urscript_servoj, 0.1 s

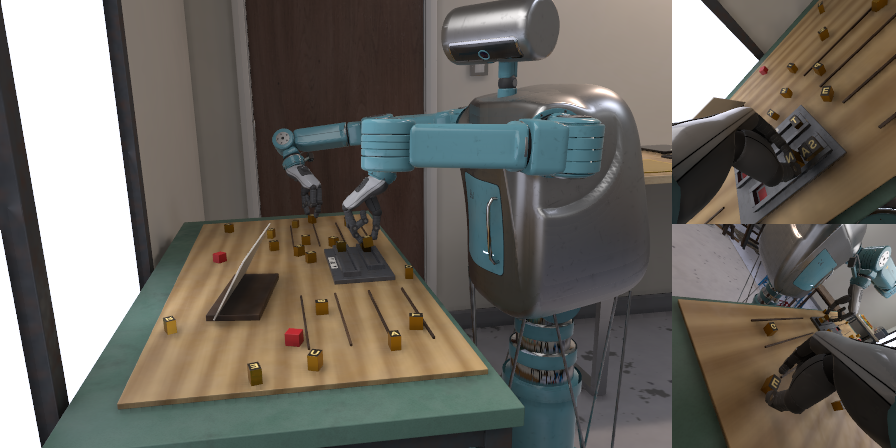R joints 96 57 -91 46 121 -107 -126, 482 -477 43, 0 0 -100, -45 89 0, 19, tips 15 24 124, 16 70 126, 6 44 74. L joints 104 -6 -94 106 66 -96 111, 386 -100 61, -16 2 -99, -99 0 16, 9, tips 16 -29 124, 16 -61 125, 7 -45 62. Torso joints 226. Base. Camera 587 1141 401, -10 -97 -24, -99 12 -4
servoj([1.6754, 0.9987, -1.5819, 0.7963, 2.1100, -1.8699, -2.1926]) # right
rq_move(206) # right
set_thumb([0.015, 0.024, 0.124]) # right
set_index([0.016, 0.070, 0.126]) # right
set_middle([0.006, 0.044, 0.074]) # right
servoj([1.8204, -0.1038, -1.6488, 1.8427, 1.1513, -1.6694, 1.9347]) # left
rq_move(231) # left
set_thumb([0.016, -0.029, 0.124]) # left
set_index([0.016, -0.061, 0.125]) # left
set_middle([0.007, -0.045, 0.062]) # left
set_torso([0.226])
set_base([0.000, 0.000, 0.0000])

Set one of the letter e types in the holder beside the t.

servoj([1.6586, 0.9935, -1.5808, 0.7875, 2.1093, -1.8579, -2.2047]) # right
rq_move(222) # right
set_thumb([0.015, 0.027, 0.124]) # right
set_index([0.016, 0.064, 0.126]) # right
servoj([1.8063, -0.1044, -1.6566, 1.8330, 1.1355, -1.6643, 1.9296]) # left
rq_move(255) # left
set_thumb([0.017, -0.041, 0.121]) # left
set_index([0.018, -0.050, 0.122]) # left
